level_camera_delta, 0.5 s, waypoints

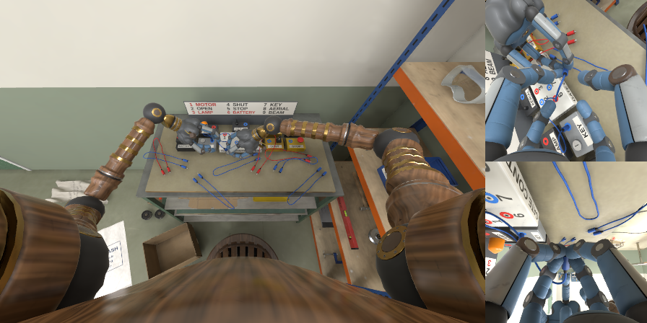R -66 772 507, -71 71 0, -50 -50 -71, 8, tips 0 -13 175, 10 0 174, 3 15 176, -15 -4 176. L -150 702 507, 71 71 0, 0 0 -100, 58, tips 0 39 179, 39 0 179, 0 -39 179, -39 0 179. Base. Head 0 60. Camera 919, 0 87 50, 100 0 0

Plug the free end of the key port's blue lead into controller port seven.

R500500500500500500496t500500500i498500499m497493496r507504497 L500500500500500500501t500500500i501500500m500499500r500500500 B500500500 E501500
